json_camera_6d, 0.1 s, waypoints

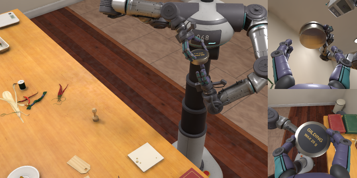R 216 -117 1068, 55 83 -8, -75 44 -49, 56, tips 0 -35 96, 8 30 97, -8 35 97. L 227 -77 1096, -39 -76 -52, 17 -61 77, 72, tips 0 42 96, 8 -42 97, -8 -42 97. Camera 994, -4 -76 -65
{"right": {"position": [0.216, -0.117, 1.068], "rotation": [0.373, -0.332, -0.867, -0.750, 0.441, -0.492], "gripper": 0.056, "thumb": [0.000, -0.035, 0.096], "index": [0.008, 0.030, 0.097], "middle": [-0.008, 0.035, 0.097]}, "left": {"position": [0.227, -0.077, 1.096], "rotation": [0.908, -0.212, -0.362, 0.167, -0.610, 0.775], "gripper": 0.072, "thumb": [0.000, 0.042, 0.096], "index": [0.008, -0.042, 0.097], "middle": [-0.008, -0.042, 0.097]}}

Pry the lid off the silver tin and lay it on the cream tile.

{"right": {"position": [0.215, -0.117, 1.067], "rotation": [0.373, -0.332, -0.867, -0.751, 0.441, -0.492], "gripper": 0.042, "thumb": [0.000, 0.008, 0.078], "index": [0.008, -0.009, 0.081], "middle": [-0.008, -0.002, 0.087]}, "left": {"position": [0.222, -0.098, 1.082], "rotation": [0.911, -0.193, -0.364, 0.166, -0.637, 0.753], "gripper": 0.062, "thumb": [0.000, 0.038, 0.096], "index": [0.008, -0.036, 0.097], "middle": [-0.008, -0.036, 0.097]}}
